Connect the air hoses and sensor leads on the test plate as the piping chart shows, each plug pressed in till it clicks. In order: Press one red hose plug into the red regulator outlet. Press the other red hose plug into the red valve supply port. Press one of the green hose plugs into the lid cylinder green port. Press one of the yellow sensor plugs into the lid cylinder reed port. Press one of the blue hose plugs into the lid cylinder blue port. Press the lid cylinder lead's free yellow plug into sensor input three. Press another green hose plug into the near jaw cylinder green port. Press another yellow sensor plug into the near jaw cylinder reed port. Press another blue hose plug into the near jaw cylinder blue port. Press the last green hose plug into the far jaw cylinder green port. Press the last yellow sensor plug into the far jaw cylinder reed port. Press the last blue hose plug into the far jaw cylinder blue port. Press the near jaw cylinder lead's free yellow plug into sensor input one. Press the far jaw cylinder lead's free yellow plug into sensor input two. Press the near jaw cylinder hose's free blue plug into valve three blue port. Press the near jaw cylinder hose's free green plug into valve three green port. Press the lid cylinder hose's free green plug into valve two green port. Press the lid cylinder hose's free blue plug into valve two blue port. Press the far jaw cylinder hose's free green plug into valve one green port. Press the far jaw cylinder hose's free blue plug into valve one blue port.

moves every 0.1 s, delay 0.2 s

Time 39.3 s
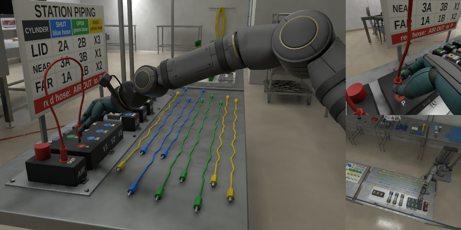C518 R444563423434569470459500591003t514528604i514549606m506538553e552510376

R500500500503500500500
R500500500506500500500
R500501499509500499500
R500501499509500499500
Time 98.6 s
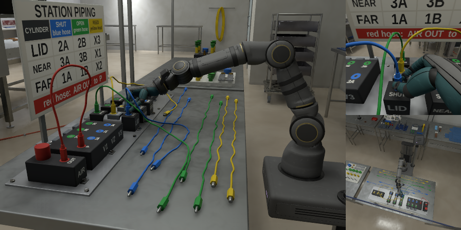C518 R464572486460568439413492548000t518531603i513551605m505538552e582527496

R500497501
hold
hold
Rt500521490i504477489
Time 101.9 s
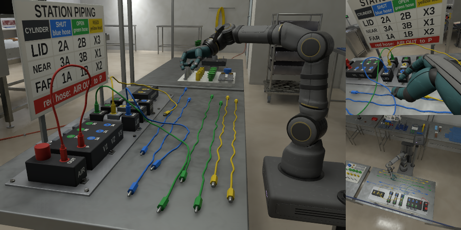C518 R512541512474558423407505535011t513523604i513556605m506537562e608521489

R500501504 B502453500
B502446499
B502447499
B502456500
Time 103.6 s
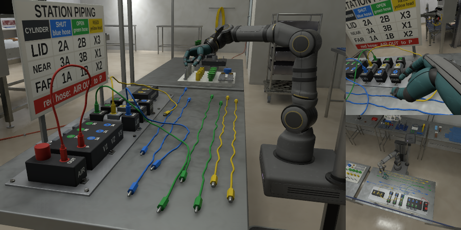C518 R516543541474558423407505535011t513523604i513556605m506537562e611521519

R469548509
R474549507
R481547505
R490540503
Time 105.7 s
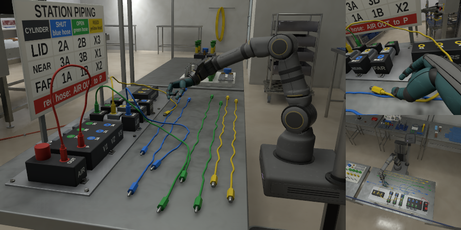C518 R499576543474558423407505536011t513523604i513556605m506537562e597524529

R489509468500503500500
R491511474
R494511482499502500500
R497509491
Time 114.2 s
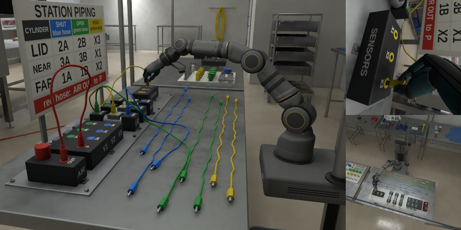C518 R470568586463578551417496444002t511529604i513548606m506538553e576540541

R502502502499500503500
R501502502499500502500
R501502502499500502500
R501503502498500502500
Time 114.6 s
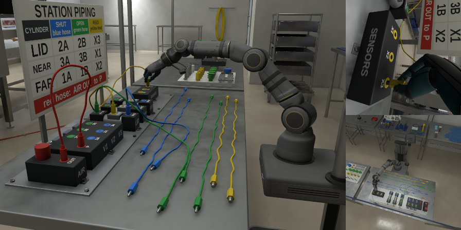C518 R471568586460577550417493444002t512529604i513548606m506538552e578538542

R502507503
R503512503
R502515504
R502516504
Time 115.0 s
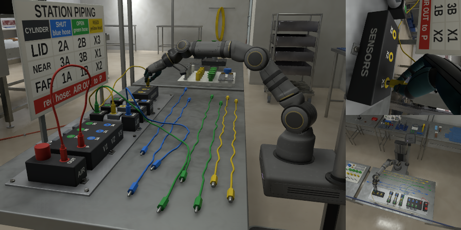C518 R471568586458577549417490444002t512529604i513548606m506538552e579538542

R501516506
R501514506t509529485
R502511506
Rt507529485
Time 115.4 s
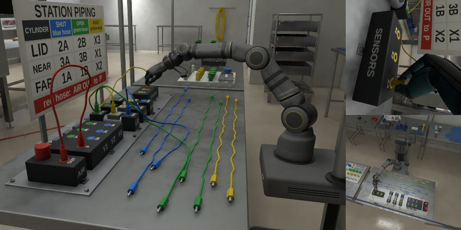C518 R471571586457576548418489444001t510531604i513550606m506538552e580537543

hold
hold
R501510505
hold
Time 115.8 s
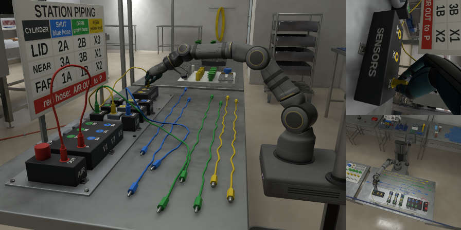C518 R472571586457576548418489444000t508532603i513551606m506538552e580537543

hold
R500504503
R500500500
R500498500
R501497500
hold
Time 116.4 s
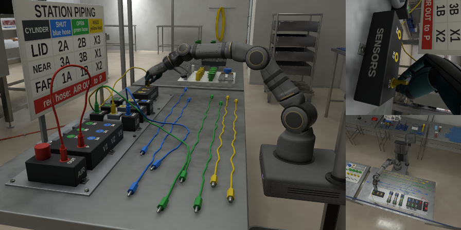C518 R472571586457577548418489444000t509532603i513551606m506538552e580537543

R501498500
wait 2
R501499500t503516494i503481493
R500500499t500501500i500501500
R501498497t500499500
R502494495t500499500i500501500
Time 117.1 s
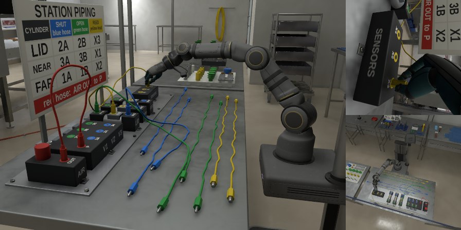C518 R471571586458577548417490444001t510531603i513550606m506538552e580537542

R506483491t501499499i500501499
R510471488t501499499i500503499
R516458486500501500500t502494500i500507499m500499504
R521453486501504500500i500505500
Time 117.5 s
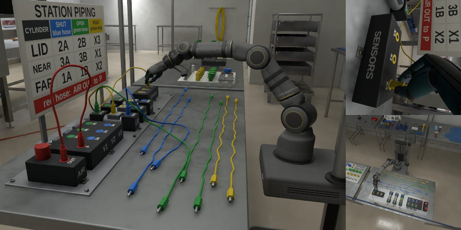C518 R472570585458577548417490444004t509528604i513552607m506538552e581536541

R534462491502510498500t502496501i500502500m500499507
R547479497502516497500m500499506
R556496504502521496500m500500502
R558506507503523496500t501500500m499500502
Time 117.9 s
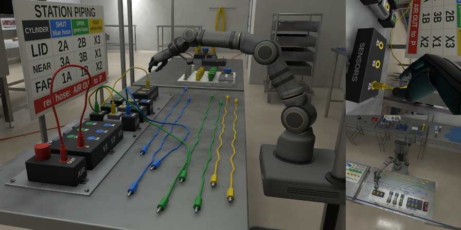C518 R478556580459576550416490447011t511524604i513557606m506537556e587530535

R558512509503523495500m499500502
R559515510503523495500
R561516511503523495500
R561517510503523495500m500501501
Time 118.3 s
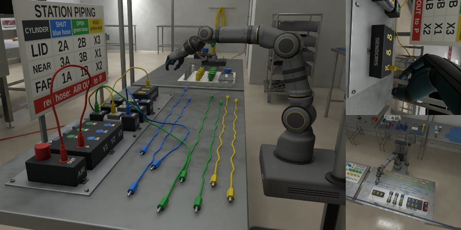C518 R500554582478576562404496471011t512523604i513557606m505536561e602522524

R562518511503522495500
R560521511503521495500
R554527510502518496500
R544533508502515497500
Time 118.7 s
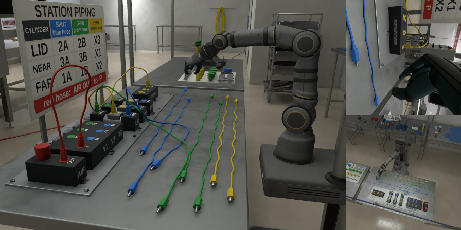C518 R522560586500574567400501498011t512523604i513557606m505537562e614521515

R528535506501510497500
R514532503
R504521501
R501511500500501500500
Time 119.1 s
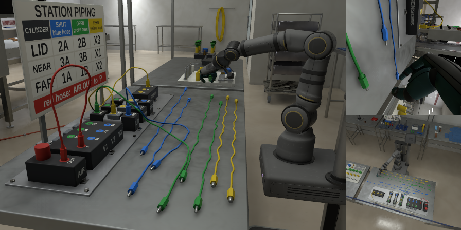C518 R538569589514572568401504516012t512523604i513557606m505537562e621521509

hold
hold
hold
R502509499
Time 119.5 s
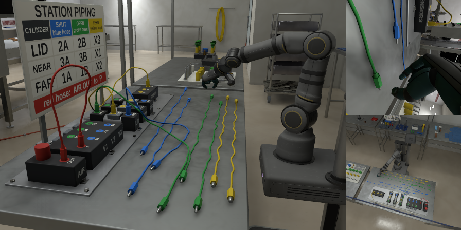C518 R541576589517572568402505519012t512523604i513557606m505537562e620521509

R504519497500501500500
R505526497
R504526499
R502522502499501499500
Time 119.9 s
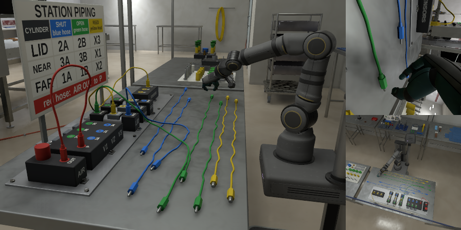C518 R542580588517572568402505520012t512523604i513557606m505537562e620521508

R501516503
R500509503
R501504502500500500500
Ri500499500
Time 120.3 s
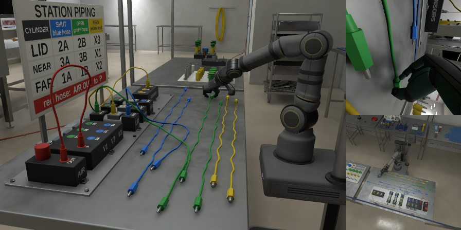C518 R542586589518572567402506521011t512523604i513557605m505537562e617521509

hold
hold
Rt501504500i501494500
hold
Ri501494500
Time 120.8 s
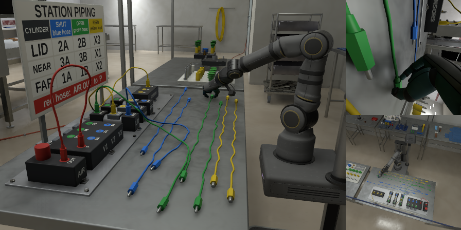C518 R542587588518572567402505520011t512523604i512557605m505537562e617521509

Rt500503500i501492499
Rt500503500i501491499
R501504502t499503500i501491499
Rt499499500
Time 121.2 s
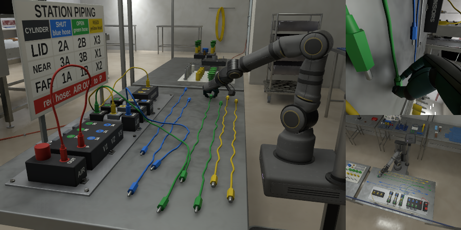C518 R542586588517572568402505520007t513527604i512555606m505537562e617521509

Rt500507498i502487496m500500499
Rt502516494i504480492m500500497
Rt503522491i505474488
Rm500500497
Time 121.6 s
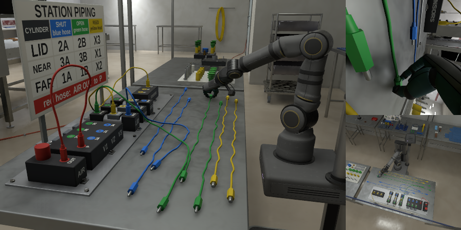C518 R542586589517572568402504520005t512528604i512553607m505537562e617521509

Ri504475489m500500497
R501497501
R500485499m500500497
R495472495497501501500
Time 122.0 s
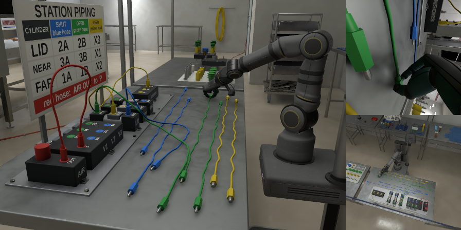C518 R542586589517572568402505520001t513530604i513551606m505537559e617521509

R485462487493502504500t501514495i502482493m500500498
R474462481488504506500t500509497i501488496m500500498
R466468476484505508500m500500498
R461475474482506510500i502489496m500500498
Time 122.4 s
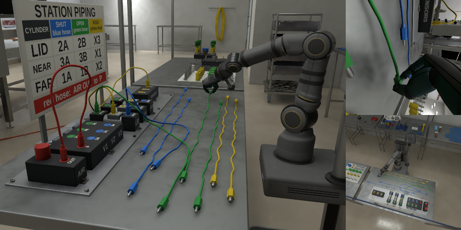C518 R541579587517574565402504521002t514529604i513550606m505537556e620521508

R460479473481507511500m500501498
R459480473480507511500t500512496i502486495
R459480473480507511500t501515495i503484494
R459480474480506512500t501517494i503482493
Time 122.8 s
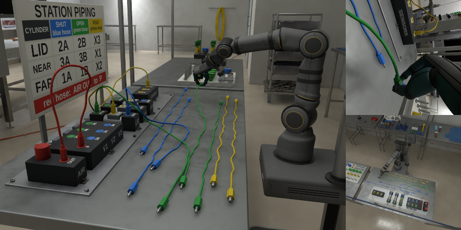C518 R528569577513587547404499528003t514528604i513550606m505538554e616521512

R459480474481506512500t501519493i504480492
R459480473481506512500t501521491i504478490
R459482473481506511500t501522491
R457484471480506511500
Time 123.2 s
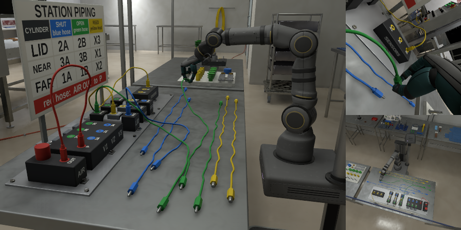C518 R515563568505596527407494536003t514529604i513550606m505538553e609521517

R456486470480506511500
R454487469480507512500
R453490468481507512500
R451492466481507512500
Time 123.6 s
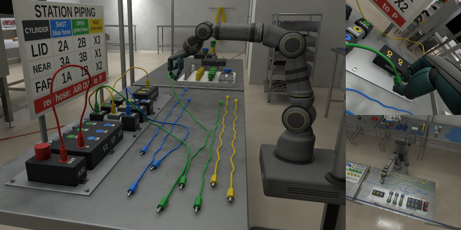C518 R500557557493600504411492544002t513529604i514549606m505538553e601523522

R449495465481506511500
R448497464481506511500t503522491
R448500463481506511500
R448501463482506511500
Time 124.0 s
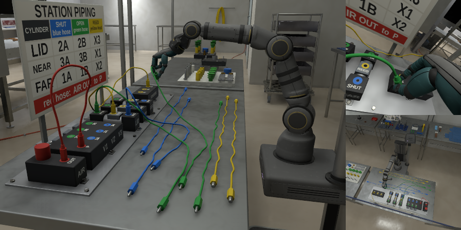C518 R481553543477595479417492555002t513529604i514549606m505538553e590526525

R448502463482506511500
R448503463483506511500
R448504463483506511500
R453509466485505509500
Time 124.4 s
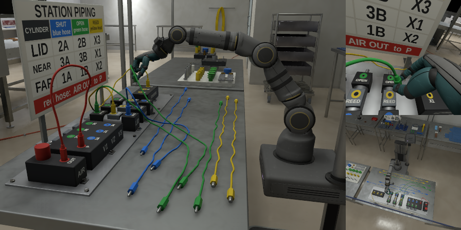C518 R462553529464585461422496562002t514529604i514549606m505538553e577533525

R461518472488504507500
R473525481492503505500
R483526489
R491520494t503519492i502481492
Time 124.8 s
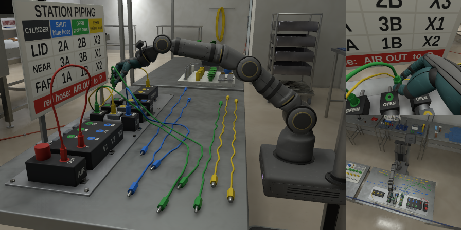C518 R447555517454573449426500567002t514529604i514549606m505538553e563545522

R496511498500500501500t503513495i501487495
R499504500t502510496i499490496
Ri498489496
Rt502511497i500490497
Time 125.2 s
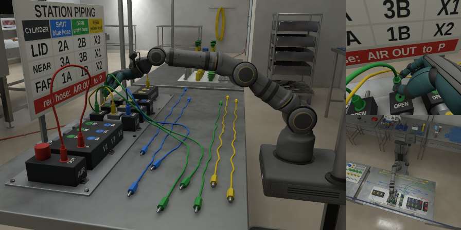C518 R441563512451569447427501568002t514529604i517550606m505538553e561548520

R501499501
hold
hold
hold
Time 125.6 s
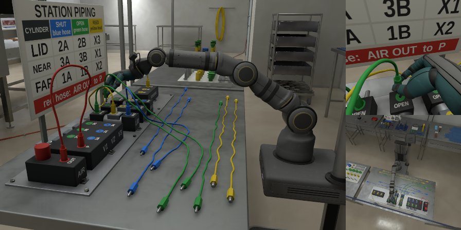C518 R441564512451569447427500568003t515529604i513550606m505538553e561548521

hold
hold
R501503502t500510496i502489496
R502506503
R502508503
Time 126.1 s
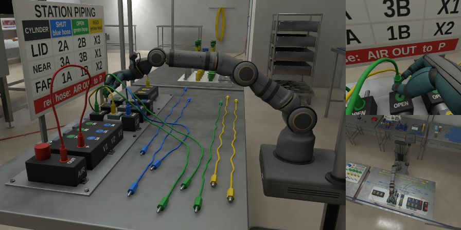C518 R441564513451569447427500568003t516529604i513551606m505538553e562548521

R501507501
R501506500
R500505500
R500503501
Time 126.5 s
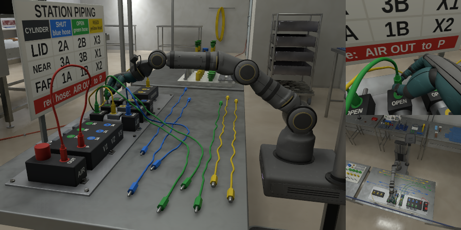C518 R441566513451569447427500568003t515529604i513550606m505538553e563547521

R500502501
Rt499510497
hold
hold
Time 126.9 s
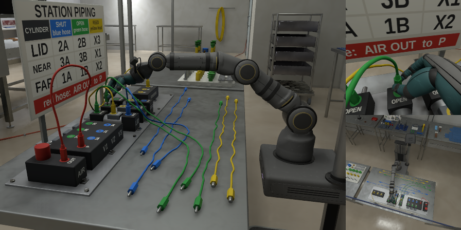C518 R441568513451569447427500568003t515529604i513550606m505538553e563546521

hold
hold
hold
R501500500501500501500t499514495i502487495
Rt499515495i502486495
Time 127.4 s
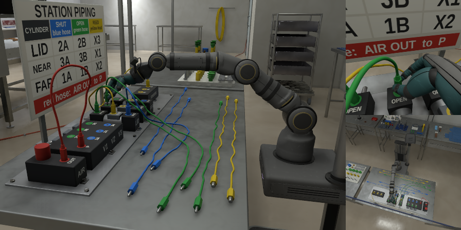C518 R441568513451569447427500568003t515528604i513550606m505538553e563546521

R501501500502500502500
R500501500502500501500
R501501499503500501500
R501501499502500501500t500517493i503482493
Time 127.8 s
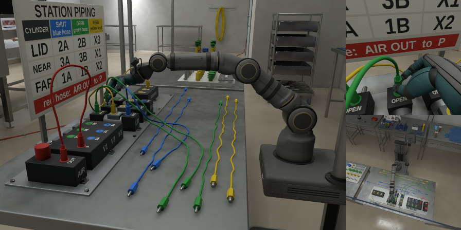C518 R441568513449569448427498568003t514529604i513550606m505538553e563545521

R501501500502500502500t501520491i504479491
R501502500502500502500t501523489i504476489
R500503500502500502500t501525488i505474487
R500505499502500501500t502528486i506471485
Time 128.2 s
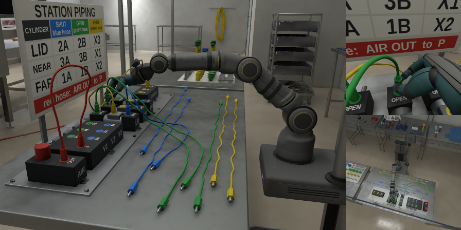C518 R442568513448569450427495568002t514530604i513550606m505538553e564544520

R500508500t502528485i505469483
R500513499
R500517499
R500517499
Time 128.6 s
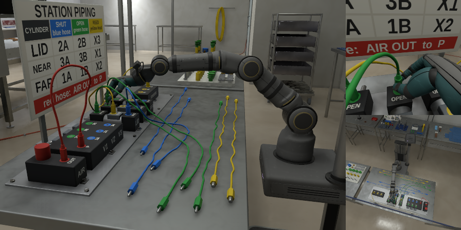C518 R442569513447569451427492568001t515531603i513550606m505538553e565543520

R500516499
R499516498t500526487i506468482
R499514497
R500514497
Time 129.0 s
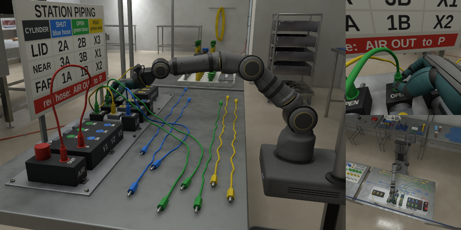C518 R442571513446569451427491568000t518532603i514551606m505538553e566543520

R500510498
R500510498500500498500
hold
hold
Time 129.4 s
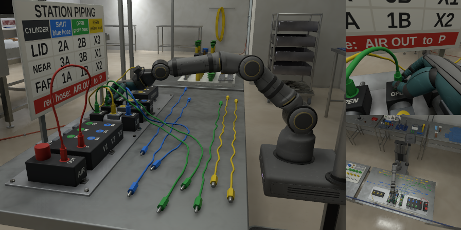C518 R442572513446569452427491568000t519532603i513551606m505538553e566542520

hold
hold
hold
hold
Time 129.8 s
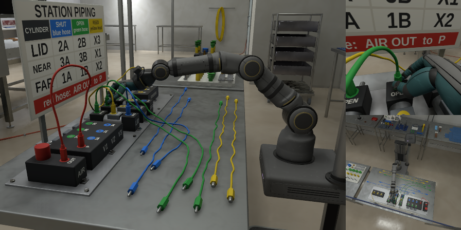C518 R442572512446569452428490568000t519532603i513551606m505538553e566542519

hold
hold
hold
hold
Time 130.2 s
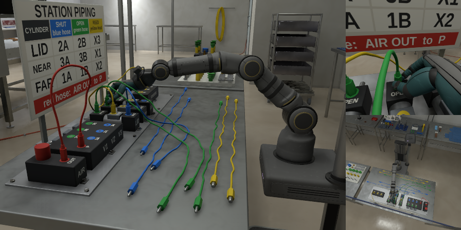C518 R442572512446569452428490568000t519532603i513551606m505538553e566542519

hold
R500504500
R500499501
R500497501
R500496501
hold
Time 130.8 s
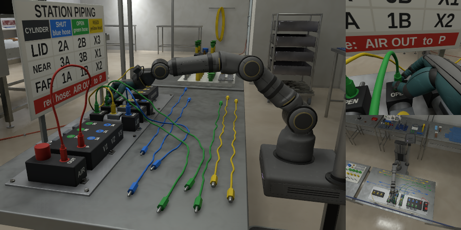C518 R442572513446569452427491568000t518532603i513551606m505538553e566543519

Rt500527486
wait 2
R501499501t500514494i503483493
R500499502t500501500i500499500
R501498504t500499500i500501500
R503494506t500499500i500501500
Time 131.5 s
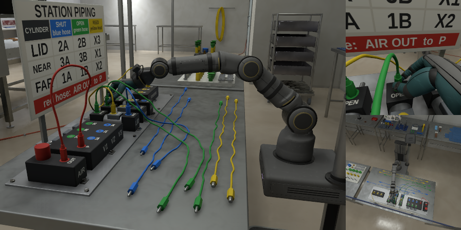C518 R442571513447570452427492568001t517531603i513551606m505538553e565543520

R508485510t500499499i500502499
R514473514t500499499i500503499e513488511
R519460517t498495500i500505500m500498503
R524452520502499499500t497495501m500499503
